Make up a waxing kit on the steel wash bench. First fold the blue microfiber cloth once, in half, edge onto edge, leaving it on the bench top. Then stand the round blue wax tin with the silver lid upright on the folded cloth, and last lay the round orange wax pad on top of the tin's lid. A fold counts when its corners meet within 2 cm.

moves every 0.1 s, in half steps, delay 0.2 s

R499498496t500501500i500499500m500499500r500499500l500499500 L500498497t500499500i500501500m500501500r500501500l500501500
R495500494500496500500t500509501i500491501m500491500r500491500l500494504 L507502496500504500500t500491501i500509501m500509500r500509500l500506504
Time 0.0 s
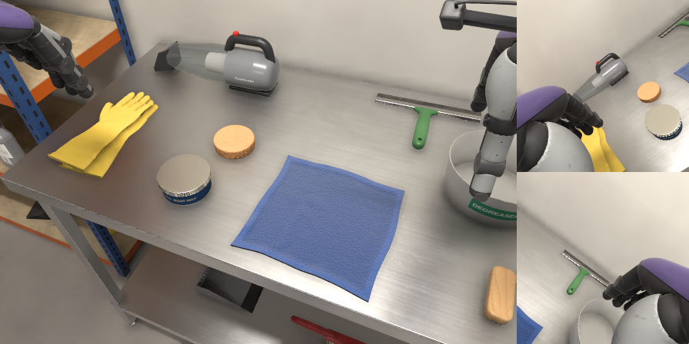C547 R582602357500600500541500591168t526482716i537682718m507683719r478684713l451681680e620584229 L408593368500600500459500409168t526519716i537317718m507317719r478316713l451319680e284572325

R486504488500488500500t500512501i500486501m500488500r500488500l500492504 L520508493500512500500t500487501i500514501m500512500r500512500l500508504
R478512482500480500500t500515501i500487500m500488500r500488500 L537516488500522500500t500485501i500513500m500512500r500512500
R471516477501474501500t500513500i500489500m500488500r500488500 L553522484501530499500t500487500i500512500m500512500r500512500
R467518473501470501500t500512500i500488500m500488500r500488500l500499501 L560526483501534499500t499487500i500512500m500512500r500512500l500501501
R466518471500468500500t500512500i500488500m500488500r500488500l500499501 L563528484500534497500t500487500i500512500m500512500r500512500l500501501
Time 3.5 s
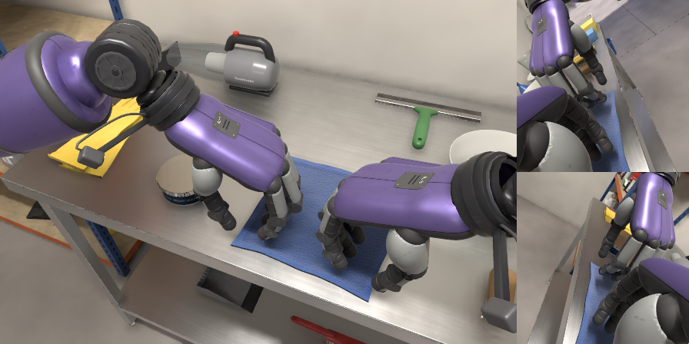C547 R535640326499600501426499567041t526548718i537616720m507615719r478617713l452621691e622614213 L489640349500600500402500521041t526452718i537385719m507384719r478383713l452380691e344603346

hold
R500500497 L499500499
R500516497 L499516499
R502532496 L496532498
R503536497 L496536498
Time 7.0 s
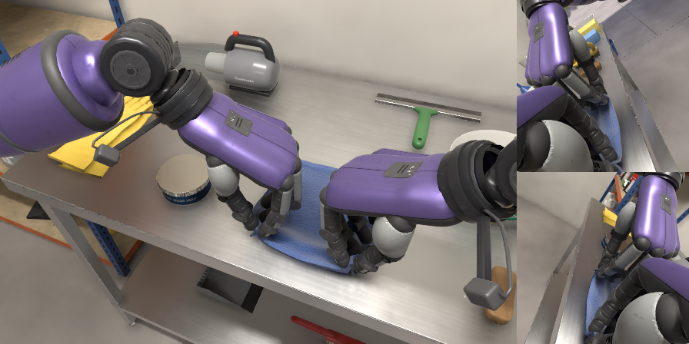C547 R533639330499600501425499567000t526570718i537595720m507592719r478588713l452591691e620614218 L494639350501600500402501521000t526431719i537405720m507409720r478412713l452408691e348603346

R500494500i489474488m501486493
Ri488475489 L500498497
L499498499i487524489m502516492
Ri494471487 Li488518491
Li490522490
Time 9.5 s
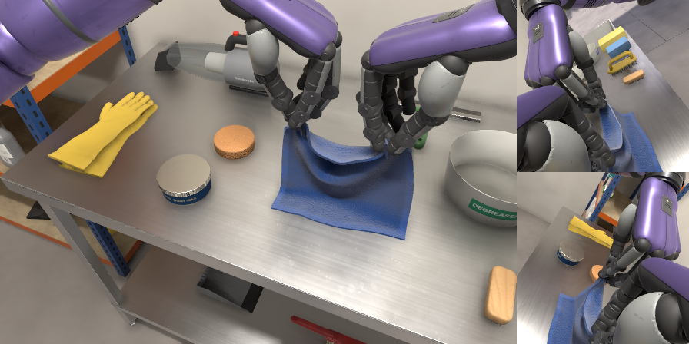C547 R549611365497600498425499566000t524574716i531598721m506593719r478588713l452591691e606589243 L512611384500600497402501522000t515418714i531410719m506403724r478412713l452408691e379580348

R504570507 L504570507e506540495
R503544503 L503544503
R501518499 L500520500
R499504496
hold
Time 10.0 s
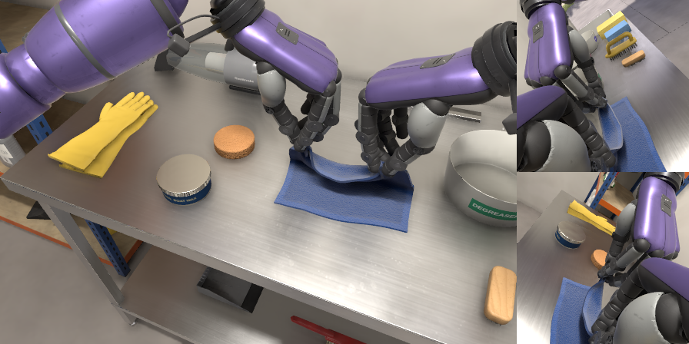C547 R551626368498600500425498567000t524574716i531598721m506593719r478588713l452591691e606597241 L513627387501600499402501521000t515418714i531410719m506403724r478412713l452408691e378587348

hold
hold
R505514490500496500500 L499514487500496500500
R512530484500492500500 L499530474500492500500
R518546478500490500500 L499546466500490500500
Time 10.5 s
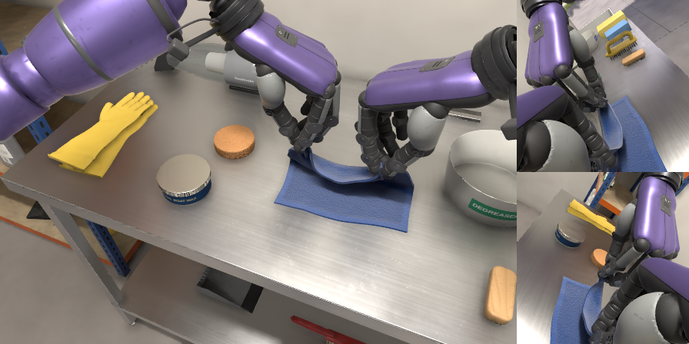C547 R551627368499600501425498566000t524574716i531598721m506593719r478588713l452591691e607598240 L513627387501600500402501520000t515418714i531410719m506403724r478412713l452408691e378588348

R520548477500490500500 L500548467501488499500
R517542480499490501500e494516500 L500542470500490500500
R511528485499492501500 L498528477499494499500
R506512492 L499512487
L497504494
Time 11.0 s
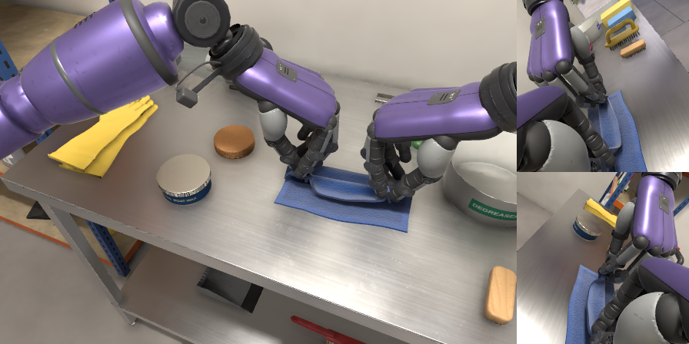C547 R556639363499600502419498559000t524574716i531598721m506593719r478588713l452591691e609605235 L514639380501600501401501510000t515418714i531410719m506403724r478412713l452408691e371596347

R499496499499500499500
hold
hold
Rt509547477 Lt517458479i503529487m502522489
R500498497t506531486i504477491m502494496r499507500l499507501 Lt515475488i504517492m501512493r499493500l499493501
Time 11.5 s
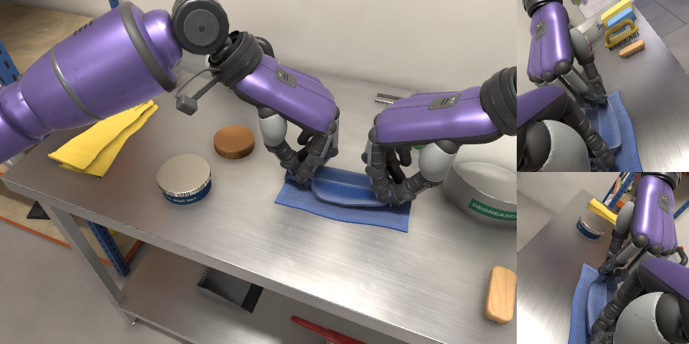C547 R556640363499600501419499558000t524574716i531598721m506593719r478588713l452591691e609605235 L513640379502600500401502510000t515418714i531410719m506403724r478412713l452408691e370598347

Rt504500497i504502497m501511499r499518500l499517501 Lt511508500i503492500m501495495r500488499l499487500
Rt502477501i504520500m501519499r500527501l500522500 Lt509532504i502477500m500486498r501481500l500474500
Rt500472502i502518499m500522501r501518500l500515500 Lt508534505i500479502r501487499l501481499
Rt500474502i502514500m500515501r501510499l501512500 Lt503524503i501483500m500487499r500484501l501487499
Rt500492501i501502500m500505501r500503499 Lm500493498
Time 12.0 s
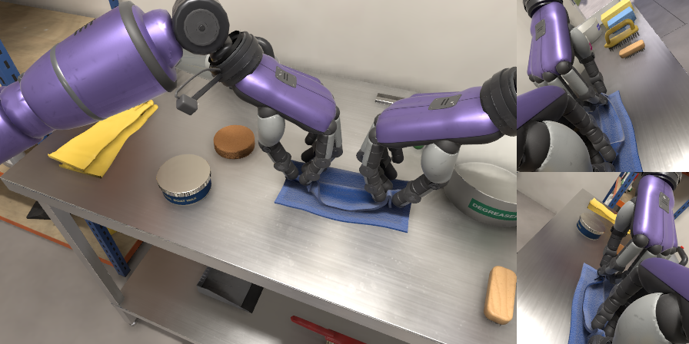C547 R557640363499600501419498558021t527561716i536610720m507608718r478611714l451611691e609605235 L514640379502600500401502510017t525437716i536396719m507393721r479395712l451387692e370598347

Ri500499500 Li500496500l500498500
Rt500503500m500498500
Rm500499500
R500496497 L496496498
R509488495 L489488502
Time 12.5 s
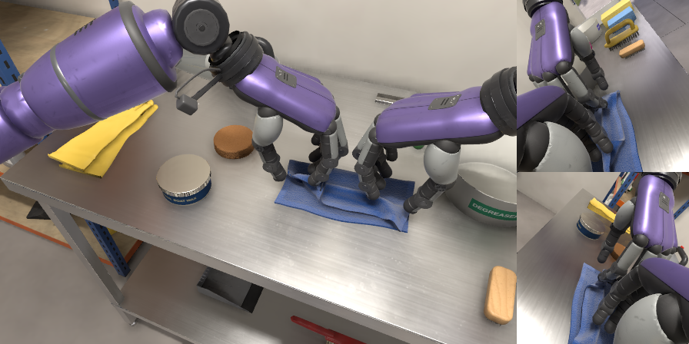C547 R557640363499600501419499558043t527547718i537616719m507616719r478616712l452620691e609605235 L514640379502600500401502510042t526452717i536384720m507384719r478383713l452380691e370598347

R519480491 L480480505
R523472487 L474472507
R523468487 L476466506e504482504
R522458488 L476456506
R522450488 L475450509
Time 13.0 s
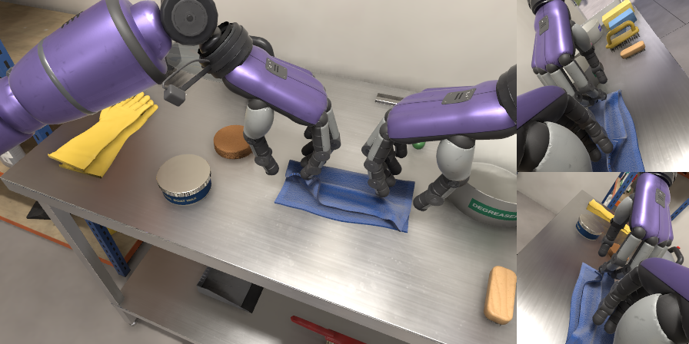C547 R561636361499600501419498558042t526548717i537616719m507616719r478616712l452620691e611603234 L509636381502600500401502510042t526452717i536384720m507384719r478383713l452380691e367597348

R519450491 L478454506
R512464492 L486466502
R506486495 L494484500
hold
hold
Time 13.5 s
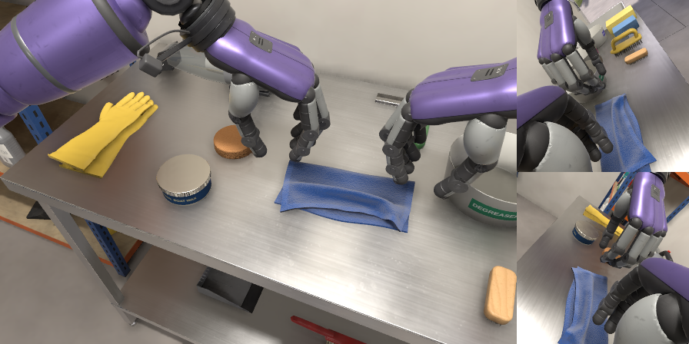C547 R566625359499600501419498558042t526548717i537616719m507616719r478616712l452620691e613598233 L504626382502600501401502510042t526452717i536384720m507384719r478383713l452380691e363591349

hold
R499496499
hold
R496504496503500497500 L496504490504500502500
R492512491510500493500 L491512478511498501500
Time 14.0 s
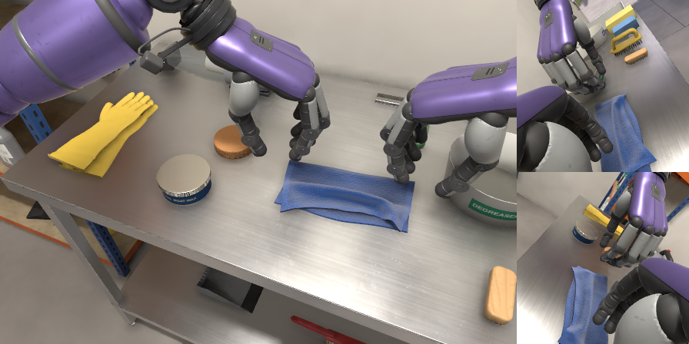C547 R566625359499600501419499558042t526548717i537616719m507616719r478616712l452620691e613598234 L504626383502600500401502510042t526452717i536384720m507384719r478383713l452380691e364591349

R487524485516498488500 L485524465520498498500
R483532478522496483500e516532467 L477536453527498497500
R479540476524496481500 L475544448530498500500
R481538476525496483500 L476544446530498500500
R485536481521496487500 L483540454524500500500
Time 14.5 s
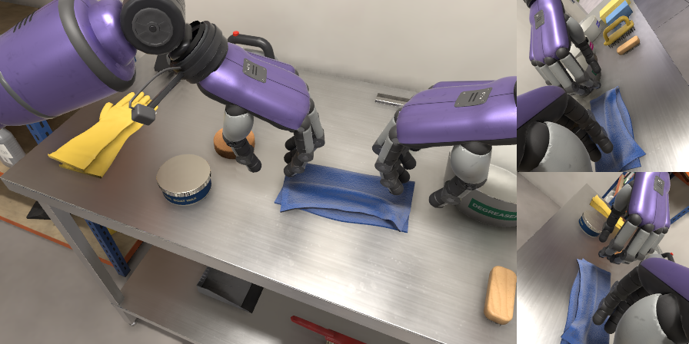C547 R563633357512598517418500557042t526548717i537616719m507616719r478616713l452620691e619604224 L500634375502598521400500507042t526452717i536384720m507384719r478383713l452380691e351595348

R491528487513496491500 L488532468514502501500
R493522493506496497500 L491524484505502503500
R497522497 L495524494
R499524496 L499522496
R499524499 L500522497
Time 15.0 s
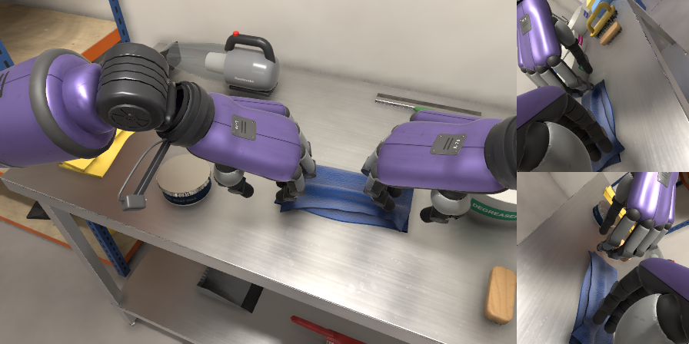C547 R562640355520594529417500556042t526548717i537616719m507616719r478616713l452620691e622611216 L497641369502593536400500505042t526452717i536384720m507384719r478383713l452380691e345599347

R499522499500500500500 L497522497
R497520497 L497522497
R497516497 L499516499
hold
R500500497 Li501499500
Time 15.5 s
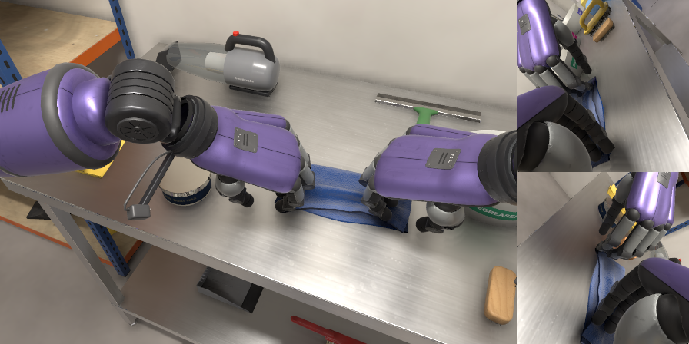C547 R561647355519594529417500556042t526548717i537616719m507616719r478616713l452620691e622614214 L497648368502594534400500506042t526452717i536385719m507384719r478383713l452380691e345602346

hold
hold
L491504502e504500502
L487504506
L485504511
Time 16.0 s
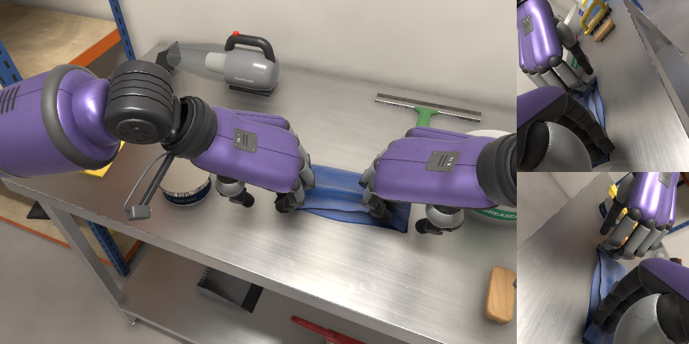C547 R561647355519594529417500556042t526548717i537616719m507616719r478616713l452620691e622615214 L497648369502594534400500506042t526452717i537384719m507384719r478383713l452380691e344602346

L487504512
L488504514
Ri500500501 L491502514
L495502515
L498500515501500501500
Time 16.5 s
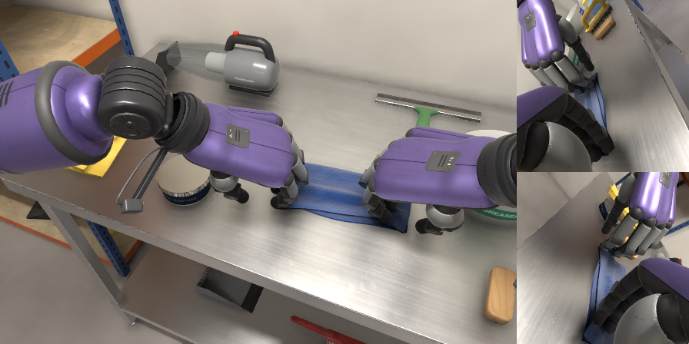C547 R561647354519594529417500556042t526548717i537616719m507616719r478616713l452620691e622615214 L494648371503594534400500506042t526452717i537384719m507384719r478383713l452380691e342602346

hold
hold
Ri500499499 L497500500i500501500
hold
hold
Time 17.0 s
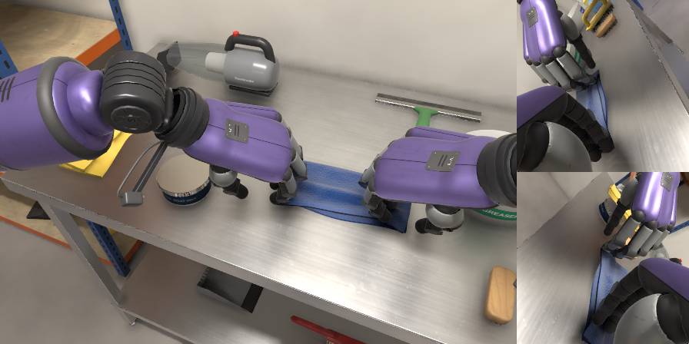C547 R561647354519594529417500556042t526548717i537616720m507616719r478616713l452620691e622615214 L494648374503594534400500507042t526452717i537383720m507384719r478383713l452380691e341602346

R500488500 L497488500i499502500
R500468500 L499470499
R501454501496500501500 L504456502497500500500
R503450503493500504500 L510450505490500501500i500499500
R512452511487500509500 L516452515483500502500
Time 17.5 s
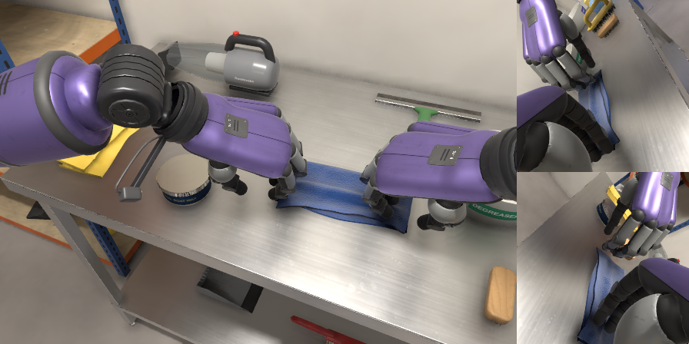C547 R562643355519594528417500556042t526548717i537615719m507616719r478616713l452620691e622614215 L494644374502594534400500507042t526452717i536385720m507384719r478383713l452380691e342601346

R520454520478500517500 L528452526474500501500
R521450524475502520500 L534450529469498501500
R520450522474502518500 L534450529467498500500
R515458516478502514500e458452567 L527456524475498499500
R508468512487502509500 L520468517485496498500
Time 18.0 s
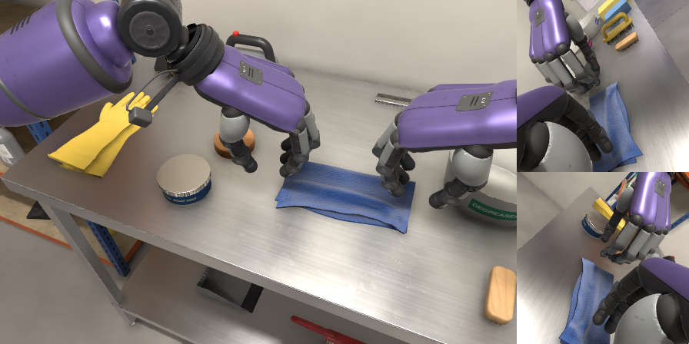C547 R565631358505599511416499555042t526548717i537615719m507616719r478616713l452620691e617604226 L500631379501599512400500507042t526452717i536384720m507384719r478383713l452380691e353594348

R504482504494502503500 L511482506493496498500
hold
hold
hold
L501500499
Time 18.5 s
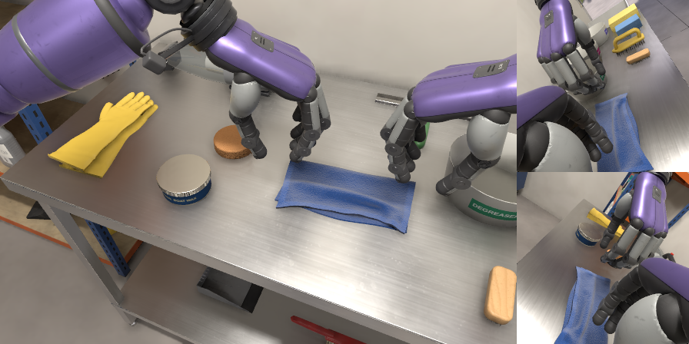C547 R566625360498600500416498555042t526548717i537615719m507616719r478616713l452620691e612596235 L504626381501600499400501507042t526452717i536384720m507384719r478383713l452380691e364590349

L514510509501502499500
R499498499 L530524521500506500500
L548538532500510500500e584506492
L559548539501512499500e597504488
L557546537503510497500
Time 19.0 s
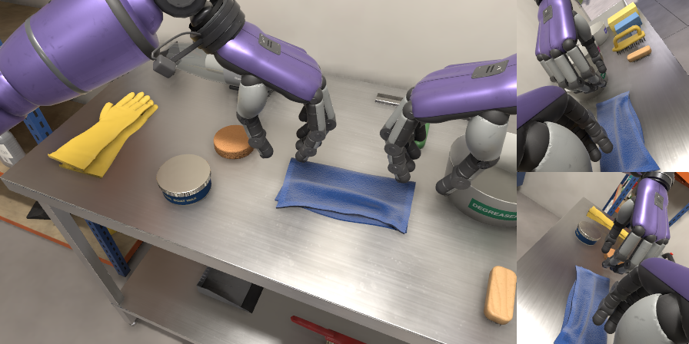C547 R566625360499600501417498555042t526548717i537615719m507616719r478616713l452620691e612596235 L509629385501600499400502510042t526452717i536384720m507384719r478383713l452380691e367591349

L548540532503506497500
L530530521506504497500
L514524509
L504522502
L500522497504498496500
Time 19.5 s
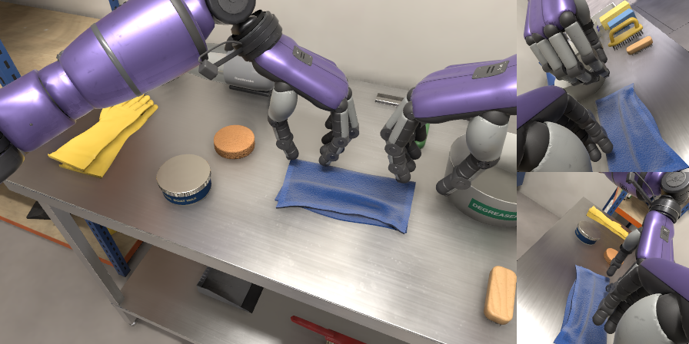C547 R567626360499600501417498555042t526548717i537615719m507616719r478616713l452620691e612596235 L521641394501600497402501519042t526452717i536384720m507384719r478383713l452380691e387591346

L497522497
L499520499
L501510504
L501502507
L502498509
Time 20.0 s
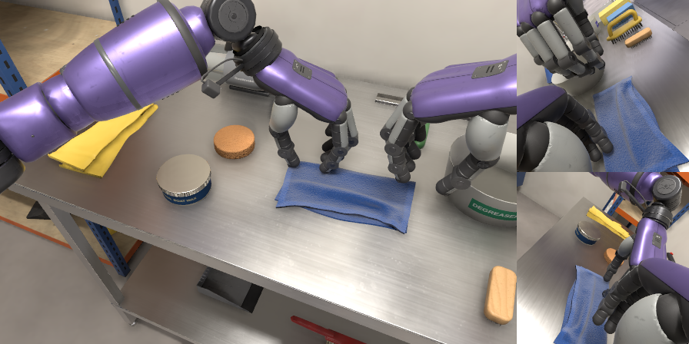C547 R567625360499600501417498555042t526548717i537615719m507616719r478616713l452620691e612596235 L522647394502600499402503518042t526452717i536384720m507384719r478383713l452380691e386596345

L504500510i501500500
L504498510
L502498509
hold
hold
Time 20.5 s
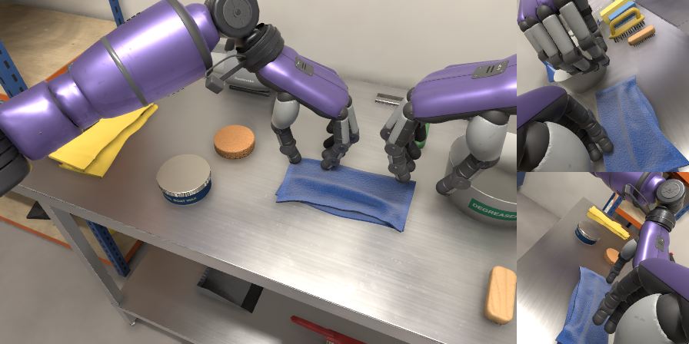C547 R567625360499600501417498555042t526548717i537615719m507616719r478616713l452620691e612596235 L523647397502600499402502518042t527452717i537384720m507384719r478383713l452380691e389595345

hold
L497478497t499500501
L495462494501498499500i499500500
L492464491501490499500e501486501
L488482487501480499500
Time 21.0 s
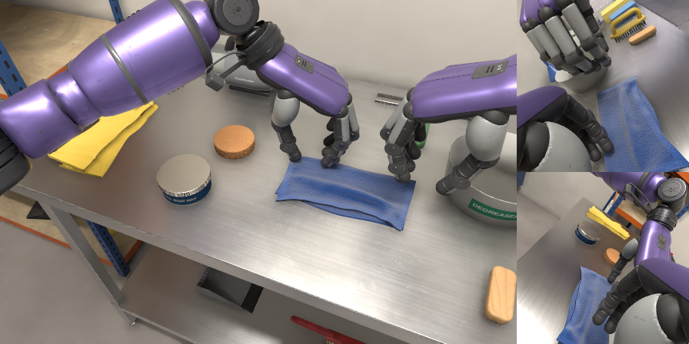C547 R567626360499600501417498555042t526548717i537615719m507616719r478616713l452620691e612596235 L523644398503600500402503518042t526452718i537384719m507384719r478383713l452380691e389593345

L482496486500470497500t501500499
L477500480499466496500
L476500476499466496500
L477496475499466496500
L479500476497466497500
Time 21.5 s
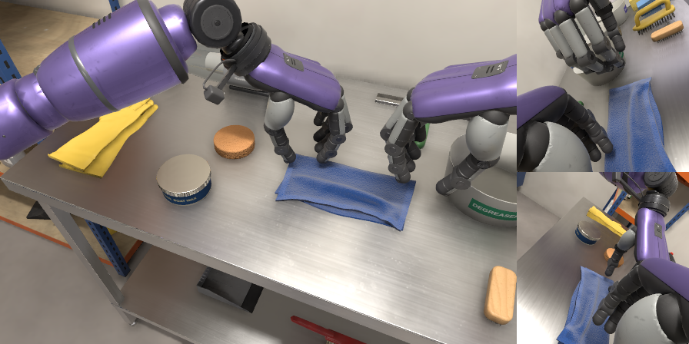C547 R567626360499600501417498555042t526548717i537615719m507616719r478616713l452620691e612596235 L519642394504600502400504492042t526452717i536384719m507384719r478383713l452380691e375595347

L477504478499466499500
L477504478499468499500
L479502476499468499500e489506499
L479502476497468500500
L480502478499470501500
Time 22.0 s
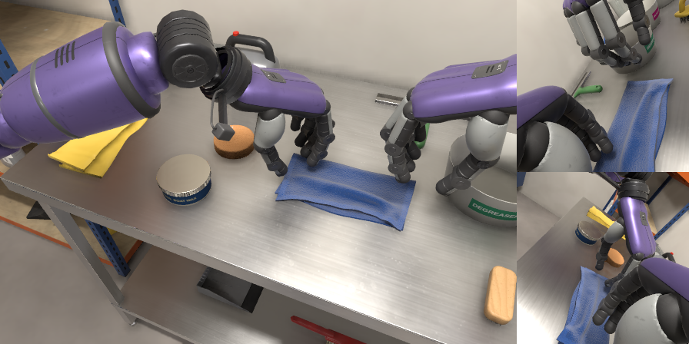C547 R567626360499600501417499555042t526548717i537615719m507616719r478616713l452620691e612596235 L513643389508600505410509458042t527452717i536384719m507384719r478383713l452380691e360598348

L482504483497478503500
L489504488498486504500
L496502493498494504500
hold
L500498497
